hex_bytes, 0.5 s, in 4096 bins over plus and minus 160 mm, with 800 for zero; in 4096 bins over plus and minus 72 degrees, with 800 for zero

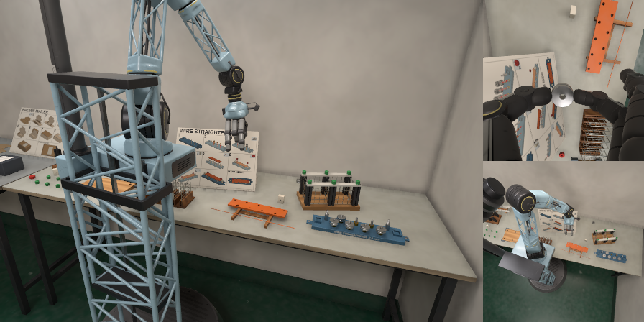R 7 384 1251, 17 99 -5, -28 0 -96, 29, tips 0 -29 158, 30 94 176, 0 23 160, -30 96 176. Base. Camera 653, 1 36 93, 100 -2 0

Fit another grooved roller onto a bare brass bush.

CDD9238E1801801811E84800800800800800800800800800800800800800800800
